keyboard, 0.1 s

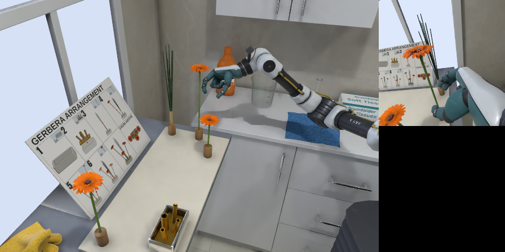R 83 549 1022, -48 65 -58, -82 -10 56, 43, tips 15 18 124, 24 76 125, 6 76 125, -10 40 66, -21 39 60. Base. Camera 759, 0 57 82, 100 0 0

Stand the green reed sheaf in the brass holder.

> a17 f12 w15 k4 e3 j2
